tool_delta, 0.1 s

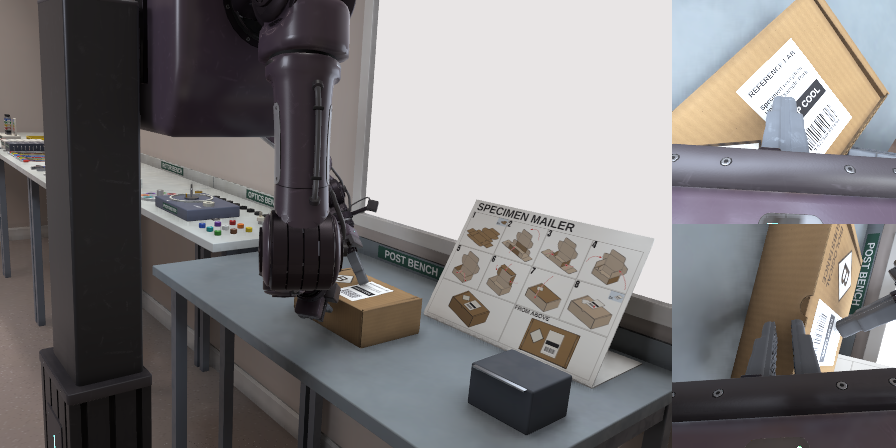R 8 433 1192, 27 55 79, 17 -83 53, 13. L 82 408 1287, 42 81 -41, -24 -33 -91, 0. Base. Camera 505, 1 22 98, 100 -6 0

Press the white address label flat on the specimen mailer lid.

R498499502500500500499 L474522502499498499500 B500500500
